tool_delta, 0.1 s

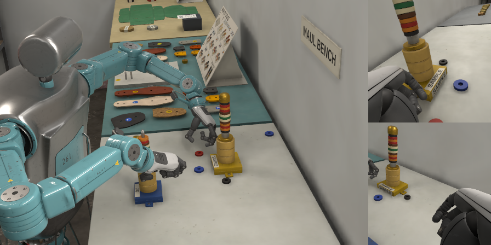R -99 751 1239, -12 86 49, 97 -1 25, 32, tips 16 14 108, 16 79 108, 6 43 74. L 5 865 1624, -29 87 -41, -79 2 61, 32, tips 16 -14 108, 16 -79 109, 7 -43 74. Base. Camera 902, -2 43 90, 100 5 0

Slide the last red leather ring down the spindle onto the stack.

R500500500500500500501t499500500i500500500m500501499 L485501511501500499499t500500501i500500500m500500500
